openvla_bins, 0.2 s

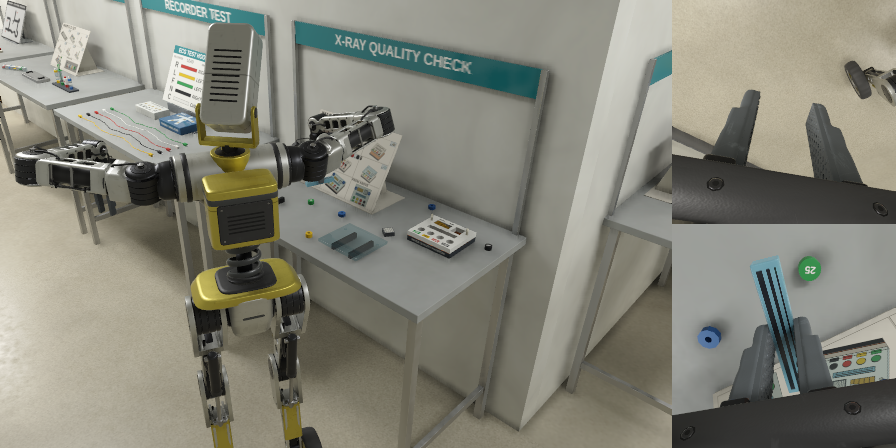R -60 -166 2061, -1 87 50, -47 -44 77, 17. L -743 -46 1843, 0 87 49, 91 20 -36, 38. Base. Camera 984, 0 -87 -49

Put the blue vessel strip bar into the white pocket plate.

128 128 128 128 128 128 1 128 128 128 128 128 128 87 83 129 121
